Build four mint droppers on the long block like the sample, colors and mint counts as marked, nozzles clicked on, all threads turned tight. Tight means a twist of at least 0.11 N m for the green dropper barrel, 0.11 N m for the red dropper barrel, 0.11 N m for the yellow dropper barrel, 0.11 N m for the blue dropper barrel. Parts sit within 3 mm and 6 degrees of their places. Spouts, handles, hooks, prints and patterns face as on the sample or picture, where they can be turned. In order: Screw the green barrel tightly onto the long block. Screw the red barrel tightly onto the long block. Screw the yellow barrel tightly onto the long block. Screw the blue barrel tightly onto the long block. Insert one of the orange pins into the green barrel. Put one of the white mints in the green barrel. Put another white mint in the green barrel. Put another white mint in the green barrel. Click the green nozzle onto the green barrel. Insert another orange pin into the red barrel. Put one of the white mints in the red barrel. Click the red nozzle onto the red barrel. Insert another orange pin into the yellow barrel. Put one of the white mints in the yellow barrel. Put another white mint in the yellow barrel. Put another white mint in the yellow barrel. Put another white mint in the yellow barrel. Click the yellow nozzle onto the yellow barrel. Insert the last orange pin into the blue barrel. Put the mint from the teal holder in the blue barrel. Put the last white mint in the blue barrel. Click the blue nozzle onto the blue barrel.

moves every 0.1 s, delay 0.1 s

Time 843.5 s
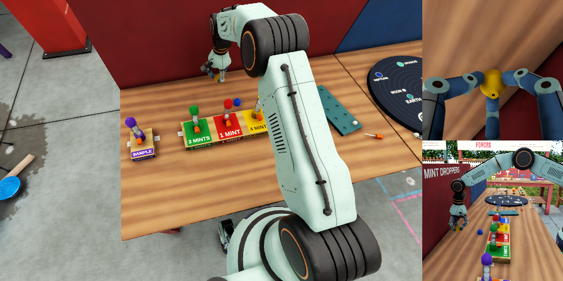C562 R508654414497599511475489596026t500480645i518511645m481511645e529559333 E486562

R528465457
R531468457498500499500
R533471457497500499500
R534472457
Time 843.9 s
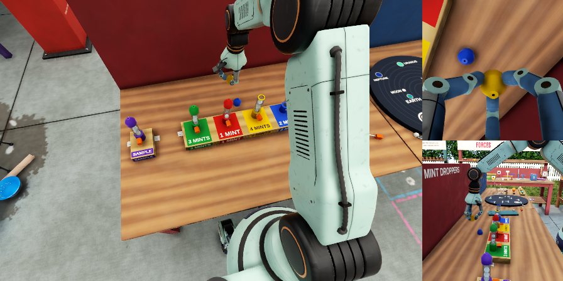C562 R520639396498600509475491596026t500480645i518511645m481511645e536535318 E486562

R536474457
R538476458498500499500
R537481460497500499500
R534486464
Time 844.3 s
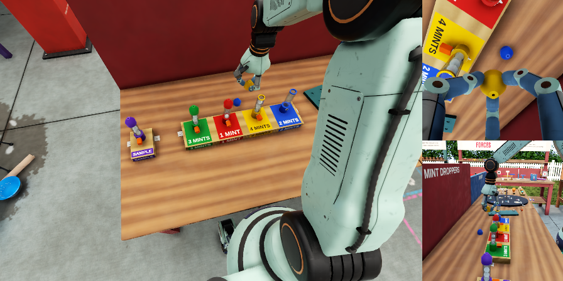C562 R536628377499600507474493596026t500480645i518511645m481511645e543520302 E486562

R524495475498500499500
R514503487
R505504496
R501501499
